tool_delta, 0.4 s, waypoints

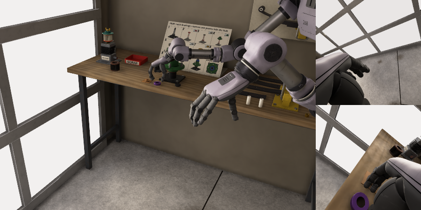R 22 611 1565, 0 100 0, -90 0 43, 44, tips 15 17 124, 23 76 125, 5 77 125, -11 40 66, -27 37 59. L 171 390 726, 0 100 0, 99 0 11, 96, tips 15 12 123, 26 -105 124, 5 -106 125, -16 -106 122, -40 -102 103. Base. Camera 644, 2 44 90, 100 -4 0

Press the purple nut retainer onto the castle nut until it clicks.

R500500521t500500500i500500500m500500500r500500500l500500500 L500500500 B500500500
